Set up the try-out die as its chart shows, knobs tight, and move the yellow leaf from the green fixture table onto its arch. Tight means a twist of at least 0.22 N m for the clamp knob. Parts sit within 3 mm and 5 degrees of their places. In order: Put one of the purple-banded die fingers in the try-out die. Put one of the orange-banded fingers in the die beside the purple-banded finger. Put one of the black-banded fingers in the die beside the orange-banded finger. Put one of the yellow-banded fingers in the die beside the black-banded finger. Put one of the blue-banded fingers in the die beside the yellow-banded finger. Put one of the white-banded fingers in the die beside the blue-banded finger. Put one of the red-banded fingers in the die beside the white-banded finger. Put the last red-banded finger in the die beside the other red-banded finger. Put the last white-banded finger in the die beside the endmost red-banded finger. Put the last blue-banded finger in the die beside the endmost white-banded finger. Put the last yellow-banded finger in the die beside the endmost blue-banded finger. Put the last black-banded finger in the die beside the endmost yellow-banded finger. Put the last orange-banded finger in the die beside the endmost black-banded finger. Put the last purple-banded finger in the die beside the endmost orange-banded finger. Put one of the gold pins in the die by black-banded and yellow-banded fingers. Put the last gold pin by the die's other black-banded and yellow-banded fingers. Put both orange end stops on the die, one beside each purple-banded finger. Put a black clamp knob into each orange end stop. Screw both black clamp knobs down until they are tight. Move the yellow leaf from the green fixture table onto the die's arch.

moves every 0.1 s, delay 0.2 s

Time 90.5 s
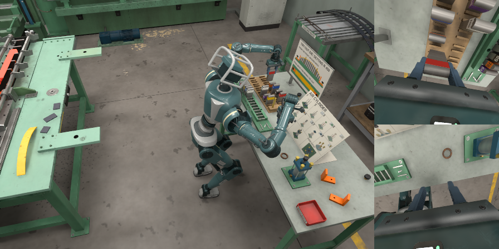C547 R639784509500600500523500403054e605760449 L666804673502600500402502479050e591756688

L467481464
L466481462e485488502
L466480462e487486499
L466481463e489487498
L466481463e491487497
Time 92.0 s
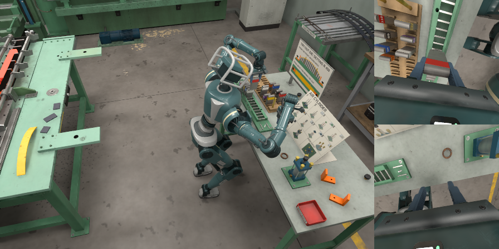C547 R639784508500600500523500403054e605760449 L621790625502600501402502479050e578741687

L500530500e507510503
L500517500e505506501
L499506500e501502500
hold
L500497499
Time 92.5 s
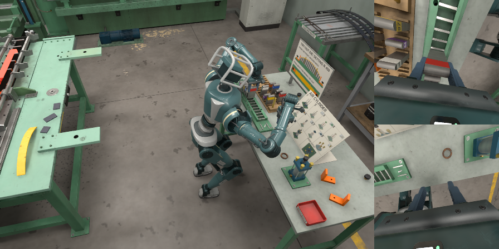C547 R639784508500600500523500403054e605760449 L621809625502600500402502479050e582747689

hold
hold
hold
L499500502500499500500
L499504503
L499507502
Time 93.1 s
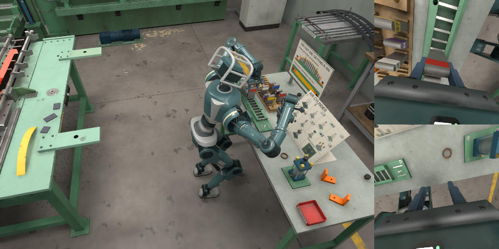C547 R639784508500600500523500403054e605761449 L621810624502600500402502479050e582747689

L499508501500500501500
L499509500
L500510500
L500510500
L500508500
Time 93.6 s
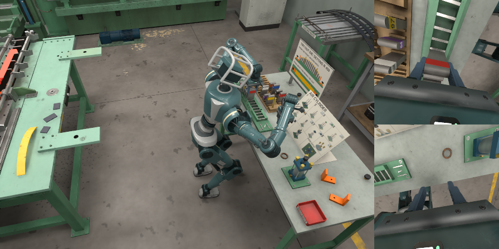C547 R639784508500600500523500403054e605761449 L620815625501600500402501478050e583750690

hold
hold
L499500500
hold
L500497500
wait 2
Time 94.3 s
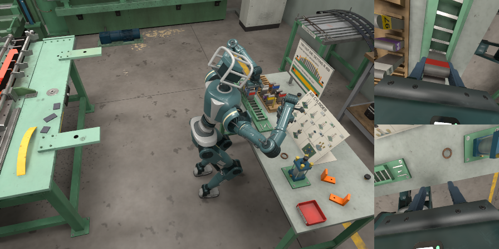C547 R639784508500600500523500403054e605761449 L620819625501600500402501478050e584751690

hold
L500500500500500500511
hold
hold
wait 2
L500495500
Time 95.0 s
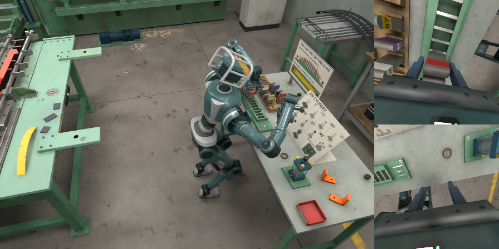C547 R639784508500600500523500403054e605761449 L620819625501600500402501478061e584751690

L500489499
L500478500
L500468500500500500503
L503470500
L509479499
